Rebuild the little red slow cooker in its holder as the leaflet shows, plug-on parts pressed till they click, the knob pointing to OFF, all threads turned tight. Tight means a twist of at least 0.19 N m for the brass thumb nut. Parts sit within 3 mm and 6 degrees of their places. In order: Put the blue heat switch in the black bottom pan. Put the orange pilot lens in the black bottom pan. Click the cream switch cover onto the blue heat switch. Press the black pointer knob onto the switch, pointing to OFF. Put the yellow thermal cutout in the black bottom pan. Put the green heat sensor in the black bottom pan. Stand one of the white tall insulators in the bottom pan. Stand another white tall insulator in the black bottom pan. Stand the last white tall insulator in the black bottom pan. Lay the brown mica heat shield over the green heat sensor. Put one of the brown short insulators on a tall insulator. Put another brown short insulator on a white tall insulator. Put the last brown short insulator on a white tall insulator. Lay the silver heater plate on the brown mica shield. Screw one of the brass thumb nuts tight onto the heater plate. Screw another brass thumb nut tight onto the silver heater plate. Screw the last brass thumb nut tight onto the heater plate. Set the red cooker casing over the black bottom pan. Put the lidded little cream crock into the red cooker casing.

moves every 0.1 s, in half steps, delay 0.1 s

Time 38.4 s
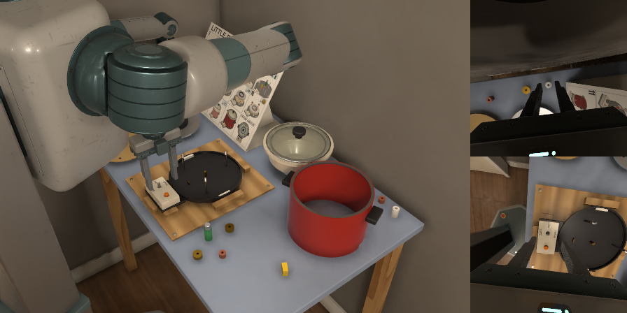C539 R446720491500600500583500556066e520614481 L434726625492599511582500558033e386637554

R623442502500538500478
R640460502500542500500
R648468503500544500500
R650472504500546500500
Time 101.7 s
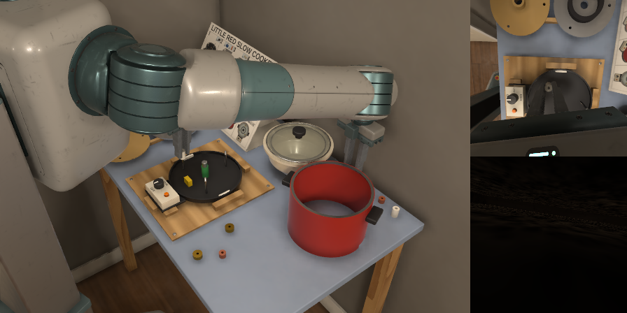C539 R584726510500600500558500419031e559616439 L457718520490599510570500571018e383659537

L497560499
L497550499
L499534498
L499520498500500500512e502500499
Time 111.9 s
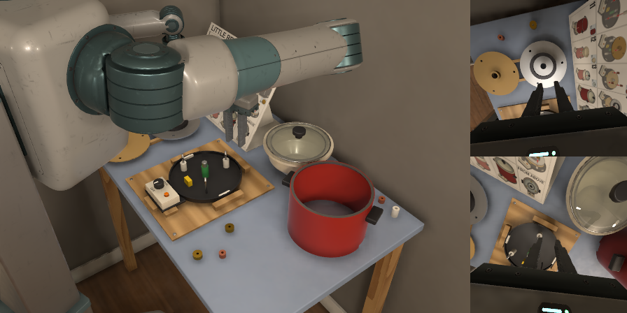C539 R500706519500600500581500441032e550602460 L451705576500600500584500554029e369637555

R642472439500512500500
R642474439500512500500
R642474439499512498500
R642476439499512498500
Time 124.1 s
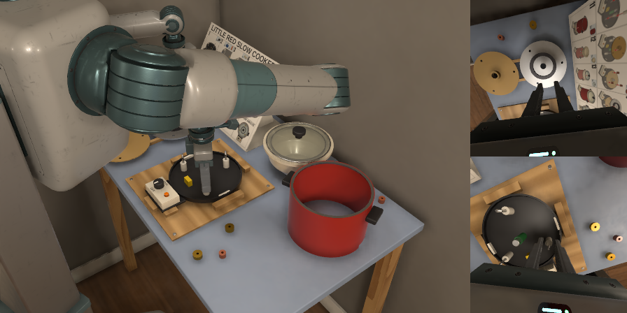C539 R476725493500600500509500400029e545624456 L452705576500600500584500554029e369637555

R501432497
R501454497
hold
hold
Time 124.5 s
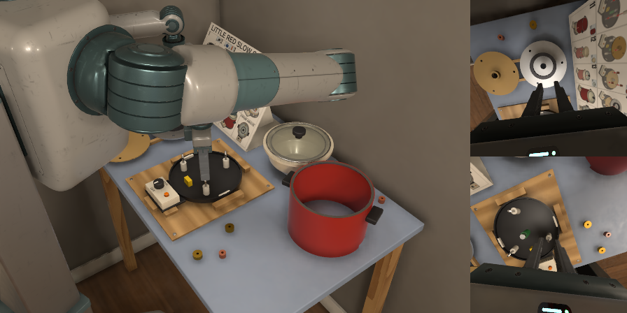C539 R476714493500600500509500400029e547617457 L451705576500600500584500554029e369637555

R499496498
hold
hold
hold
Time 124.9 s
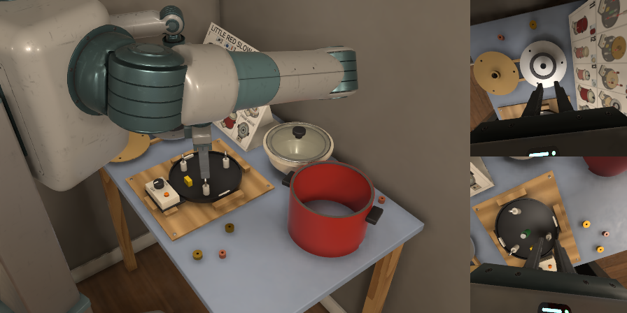C539 R476713493500600500509500400029e547616458 L452705576500600500584500554029e369637555

hold
L497498495500502500500
L494500492499508498500
L488502486499516498500e490510494
L478504480496524497500e481518489
L470506473496532497500e473526482
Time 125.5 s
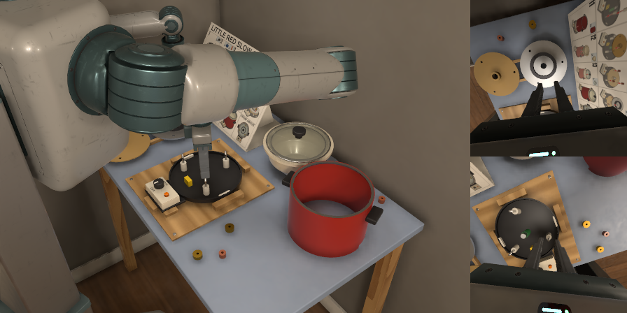C539 R476713493500600500509500400029e547616458 L451705575500600499586500551029e368637555

L460510466496542497500e464532478
L452510464495550496500e455536474
L443510459495558496500e448538468
L434506459495562496500e441540463
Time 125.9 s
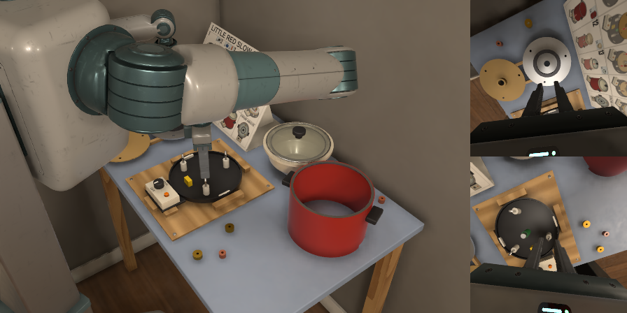C539 R476713493500600500509500400029e547616458 L447706572501600498593500536029e362642552

L429504458498568496500e434538459
L421502460500570496500e431536457
L416500460500572496500e427534454
L413496461503574496500e424530453
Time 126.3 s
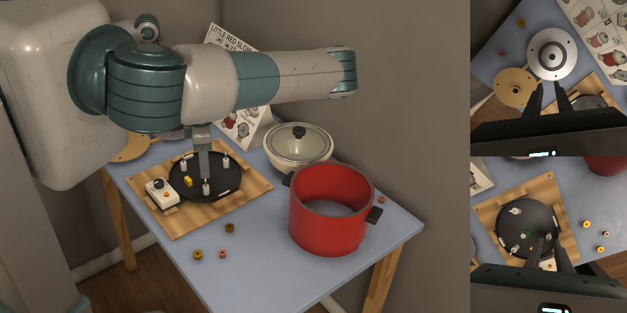C539 R476713493500600500509500400029e547616458 L435708565503600495600497498029e351647546

L410492465504574498500e424526453
L411488467506572499500e427520454
L413486470504568500500e432514456
L417484473505564502500e436510459
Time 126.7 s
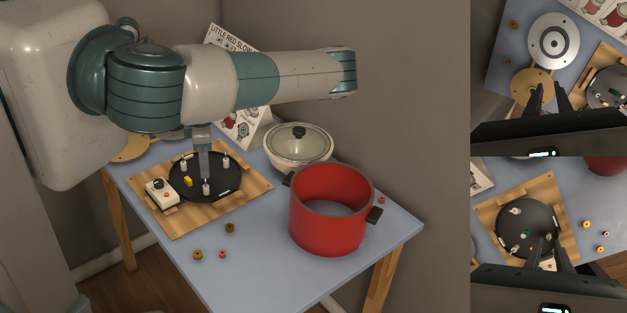C539 R476713493500600500509500400029e547616458 L423707561503600495593495464029e339652538

L425484476505558502500e443506464
L433484478506552504500e451504469
L443484482506544504500e460502474
L454486485505536504500e469500480
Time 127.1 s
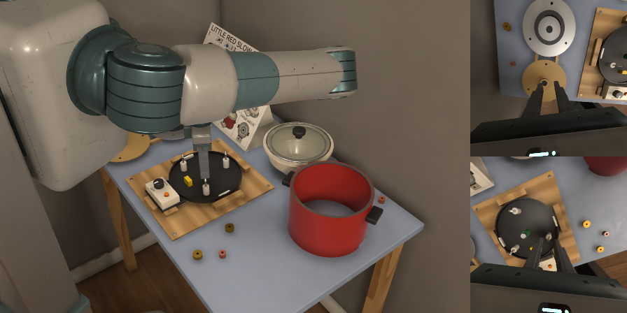C539 R476713493500600500509500400029e547616458 L409705556502600498574497432029e328653532

L465488489504528503500e478500484
L478492493
L488496495501510502500
hold
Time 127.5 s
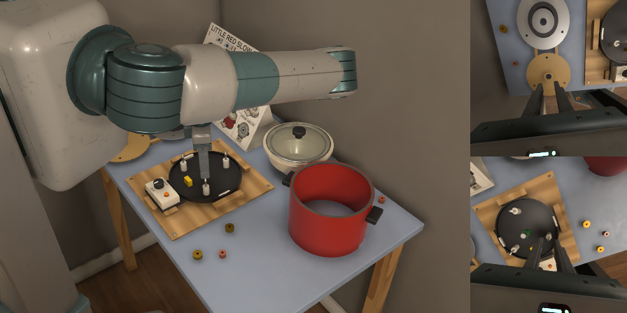C539 R476713493500600500509500400029e547616458 L403703555501600500561500421029e323652529

hold
hold
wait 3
L502496495
hold
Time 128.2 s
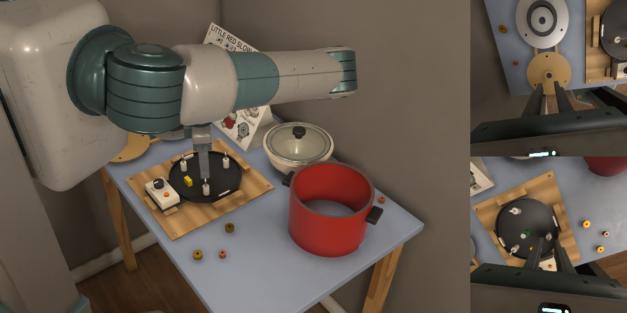C539 R476713493500600500509500400029e547616458 L402703555500600500560500420029e323652529

hold
hold
hold
R529490496500498500500 L501524497e494490505
R563480495500494500500 L501552497e492492502
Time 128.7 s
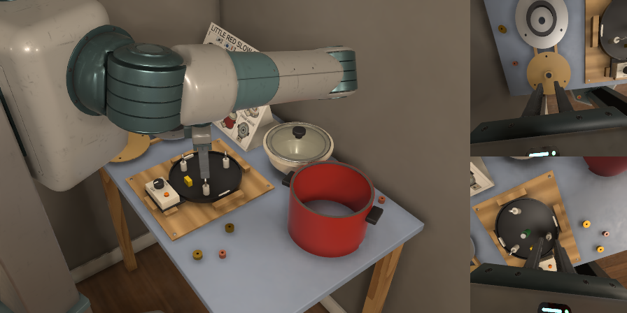C539 R476713493500600500509500400029e547616458 L402703554500600500560500420029e323652529

R602470493500488500500 L498584496
R625464490501486502504 L500602496500500500521
R639460490501484502500 L500600496
R643456490500484500500 L500586496
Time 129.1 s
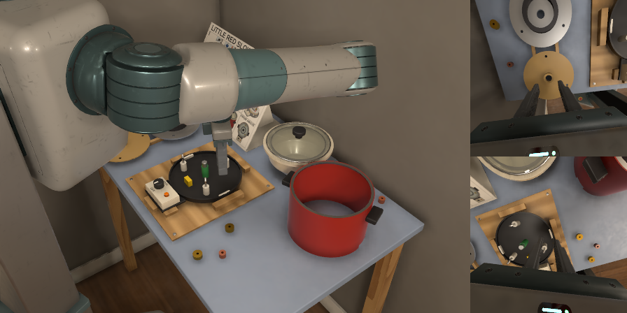C539 R491709492500600500515500401029e555610450 L402716554500600499560500420050e322653528

R644456491500482500500 L498556496
R647456492500482500500
R647458492500482500500e546440418
R648462491500482500500
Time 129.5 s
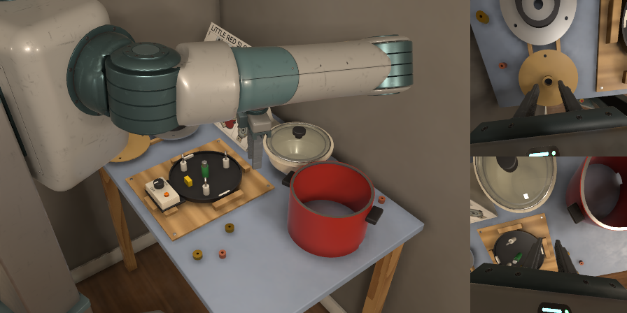C539 R513702491499600500524500403033e565600436 L402725554500600499560500420050e323656525

R648466491499482498500
R650474491499482498500
R650482491499482498500
R652486490500482500500
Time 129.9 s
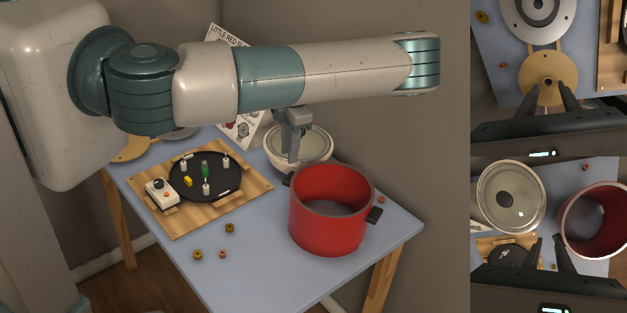C539 R537698490500600500534500406033e571592424 L402725554500600500560500420050e322656524

R653490491500482500500
R653490491502482499500e509492461
R651494492502482499500e506494477
R648502491501482497500
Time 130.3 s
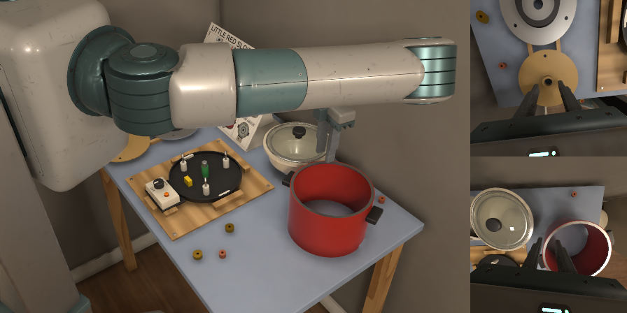C539 R560696489499600500543500410033e573591415 L402725554500600500560500420050e322656524

R642526492501484497500
R631552492501484497500
R614582494501486497500
R597606493501488497500
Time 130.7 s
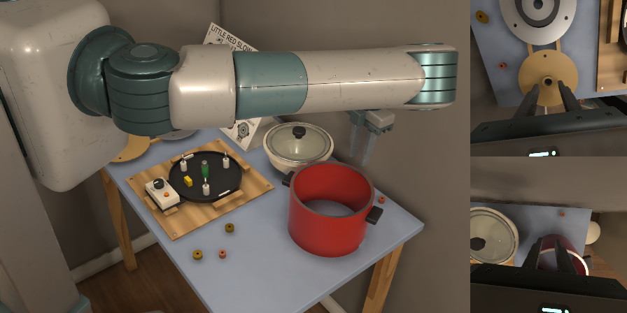C539 R582701488499600500551500414033e573592413 L402725554500600500560500420050e322656524

R587620494501490497500
R580624493501490497500
R567612495501492497500
R554594495501494497500
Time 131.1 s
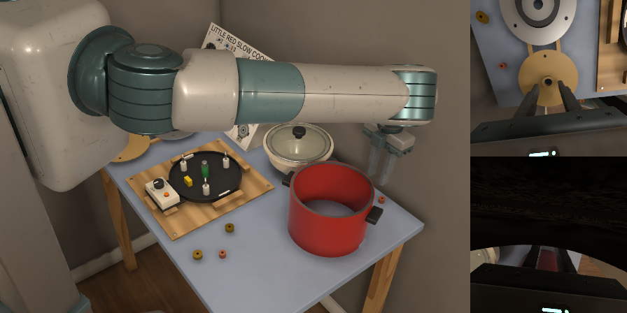C539 R597719488499600500556500417033e570605419 L402725554500600500560500420050e322656524

R534562496501496497500
hold
hold
hold
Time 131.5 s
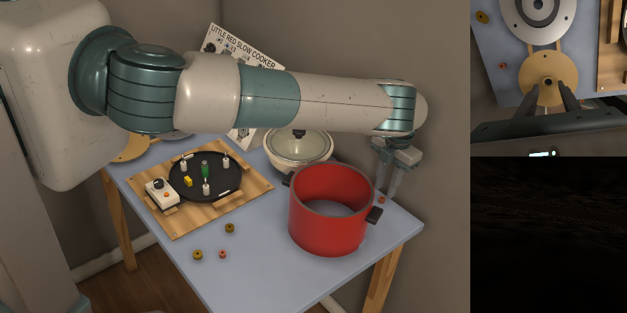C539 R602729487500600500557500418033e566615425 L402725554500600500560500420050e322656524

hold
hold
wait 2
R498498501 L498498501
hold
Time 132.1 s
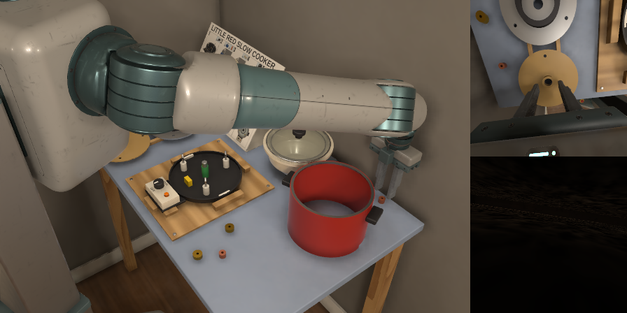C539 R602729487500600500558500418033e566616425 L402725554500600500560500420050e322656524

hold
hold
hold
L502516499
L503534501
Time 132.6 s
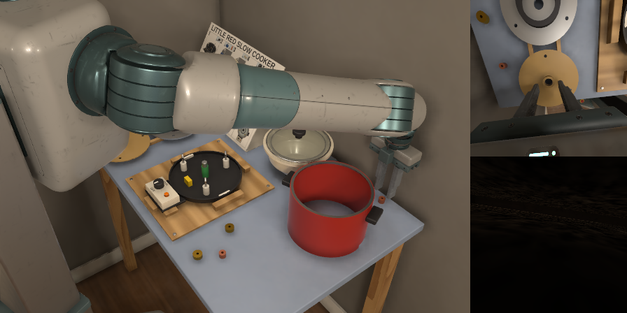C539 R602729488500600500558500418033e565616425 L402725554500600500560500420050e322656524

L504546500
L503546501
L502534499
L499520498502500499500
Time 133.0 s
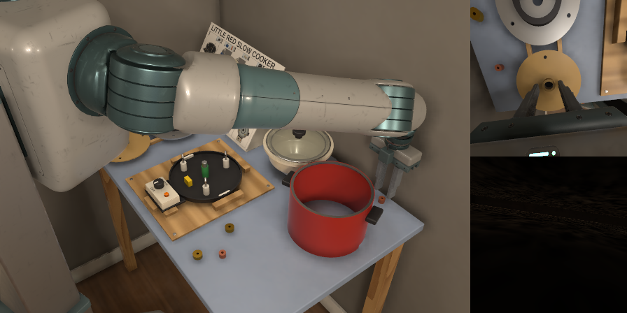C539 R602729488500600500558500418033e565616425 L403731555500600500560500420050e324658523

hold
hold
hold
L499498498500500500460
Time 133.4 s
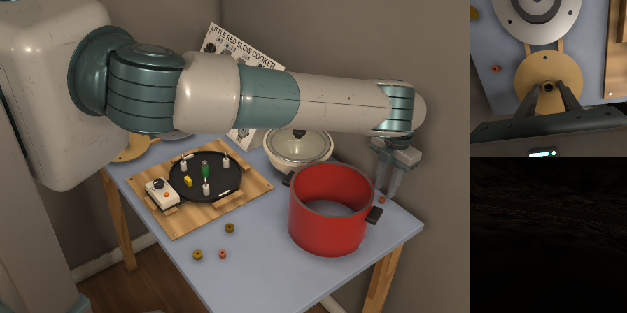C539 R602729488500600500558500418033e565616425 L403734555500600500560500420050e324659522

L499498498500500500460
L499498498500500500460
L499498498500500500490
L499498498500500500490
L499498498500500500490
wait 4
L503470496
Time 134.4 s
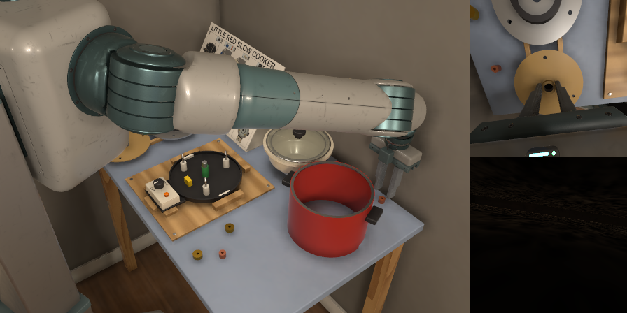C539 R602729488500600500558500418033e565616425 L403734555500600500560500420035e324659522

L510442493
L532418479
L556412465
L584424448
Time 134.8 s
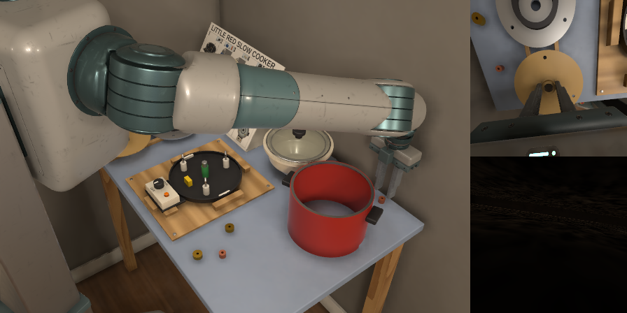C539 R602729488500600500558500418033e565616425 L405726553500600500560500420035e324658524

L603440438
L616454432e606524531
L619458430e609502550
L618462428e608480566
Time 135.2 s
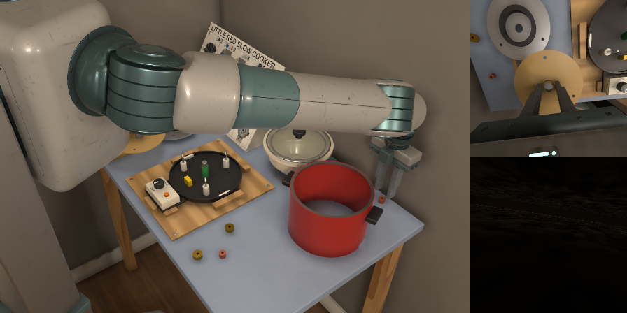C539 R603729488500600500558500418033e565616425 L421717544500600500560501420035e336662527

L617464426e612468570
L617466426e620466567
L617468426e628466556
L620470427e635462552
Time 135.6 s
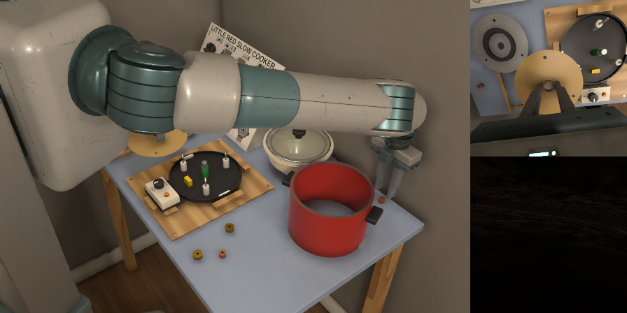C539 R603729488500600500558500418033e565616425 L440711533500600501560501420035e354658537

L618472428e639466539
L620472427e642466528
L617476429e641470513
L608490434e628484495
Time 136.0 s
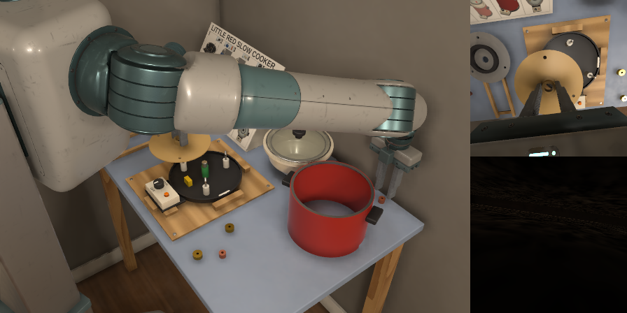C539 R603729488500600500558500418033e566616425 L459707522500600500560501420035e375653543

L593510441e606500479
L566536457e570514471
L542550472e539520471
L518544486e515516481
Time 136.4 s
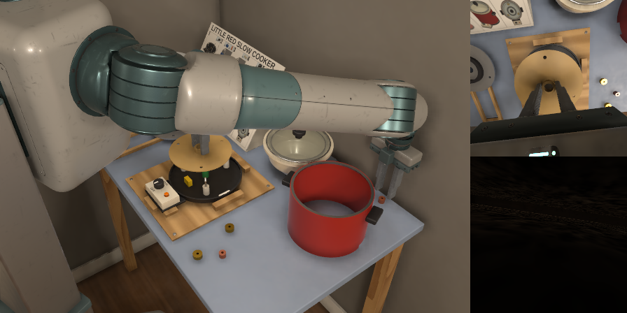C539 R603729488500600500558500418033e566616425 L473710513499600500560501420035e393652541

hold
hold
hold
hold
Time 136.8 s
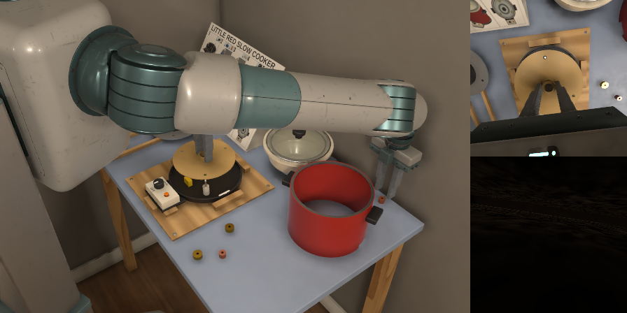C539 R603729488500600500558500418033e566616425 L475714512500600500560500420035e394654539

hold
L497500499
L497504499
L497508499
L497510499
L497512499
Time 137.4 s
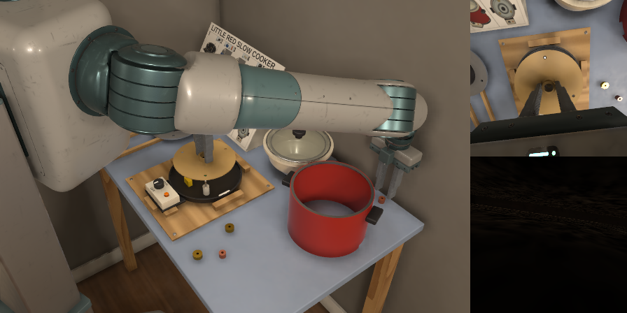C539 R603729488500600500558500418033e566616425 L475715512500600500560500420035e394655539

L497512499
L497512499
L497512499
L497514499
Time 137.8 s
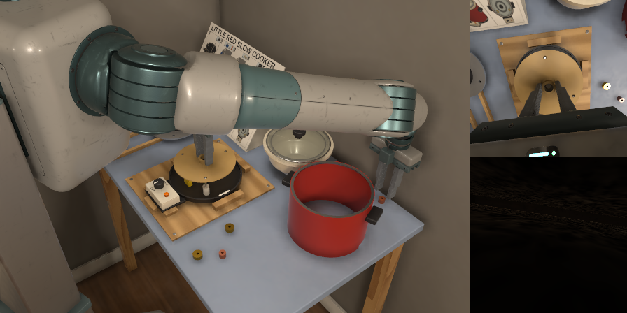C539 R603729488500600500558500418033e566616425 L475718512500600500559500420035e394655538

L497514499
L497514499
L497512499
L497512499
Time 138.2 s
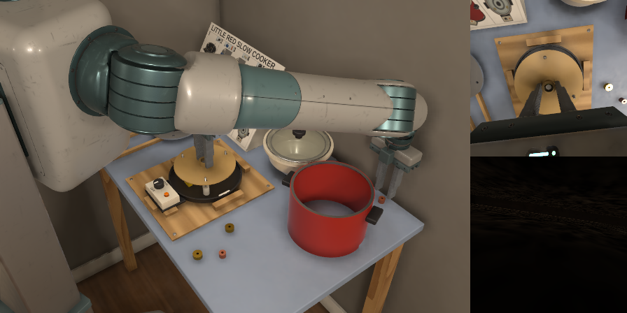C539 R603729488500600500558500418033e566616425 L475720512500600500560500420035e394656537

L497512499
L497512499
L497512499
L497512499
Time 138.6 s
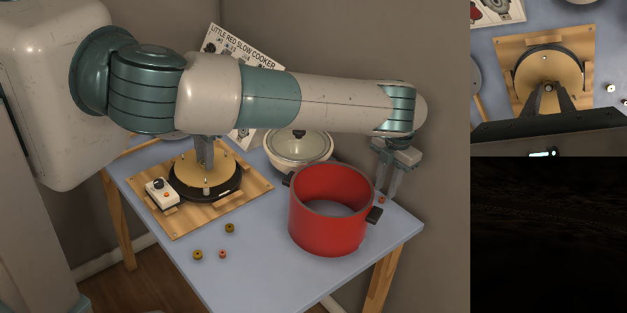C539 R603729488500600500558500418033e566616425 L475722512500600500560500420035e393657537

L497512499
L497510499
hold
hold
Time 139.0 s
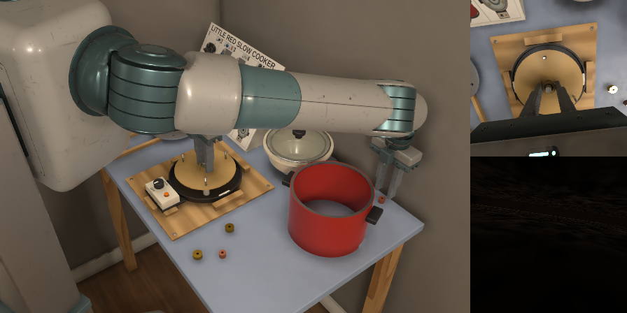C539 R603729488500600500558500418033e566616425 L475724512500600500560500420035e393658536

hold
L497498499
R496496500
hold
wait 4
